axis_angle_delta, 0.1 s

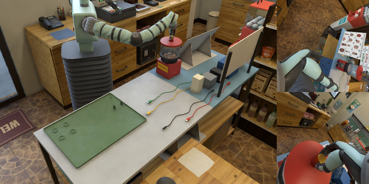R 600 -236 319, 0 -1 -100, 59 80 -1, 23, tips 12 22 104, 20 57 105, 6 57 105. L 299 300 374, 36 -93 -8, -39 -23 89, 81, tips 13 10 103, 18 -89 104, 3 -90 105. Base. Camera -16 -1743 1063, 19 77 -62, 97 -23 1

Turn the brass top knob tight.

right position: -0.1 0.0 0.1; rotation: 0.01 -0.02 -1.00 23.1; gripper: 0.7; thumb: 0.3 1.6 -0.5; index: -0.1 -0.8 -0.2; middle: -0.1 -0.6 -0.2
left position: 0.0 0.0 0.0; middle: 0.0 0.0 0.0
base: 0.0 0.0 0.0
